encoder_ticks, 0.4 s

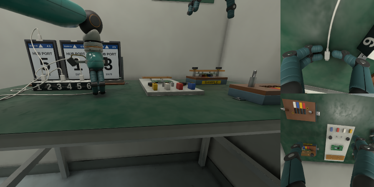R joints 159 85 -103 85 -63 107 122, 505 -339 272, 0 0 -100, 0 100 0, 126, tips 0 -75 146, 12 74 147, -12 74 147. L joints 122 40 -86 73 99 -82 -112, 594 40 0, 0 -1 -100, 99 16 -1, 21, tips 0 19 129, 12 -18 131, -12 -18 130. Torso joints 335. Base. Camera 180 -22 105, 94 -23 -26, -24 -97 0
3857,3012,877,3013,1331,3271,3437,126,0,-75,146,12,74,147,-12,74,147,3437,2508,1071,2882,3175,1111,774,21,0,19,129,12,-18,131,-12,-18,130,335,0,0,2048

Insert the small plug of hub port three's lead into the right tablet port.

3856,3011,876,3010,1331,3271,3436,126,0,-75,146,12,74,147,-12,74,147,3429,2505,1070,2880,3170,1117,776,19,0,17,130,12,-16,131,-12,-16,131,335,0,0,2048
